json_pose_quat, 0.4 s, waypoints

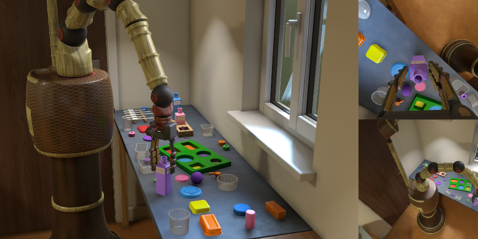R 261 -602 890, 1 0 -100, -61 79 0, 63. Camera -248 -2188 1633, 32 89 -32, 94 -34 0
{"arm": {"position": [0.261, -0.602, 0.890], "rotation": [0.003, -0.323, 0.946, 0.000], "gripper": 0.063}}

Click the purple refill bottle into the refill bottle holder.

{"arm": {"position": [0.262, -0.602, 0.891], "rotation": [0.000, -0.324, 0.946, -0.001], "gripper": 0.037}}
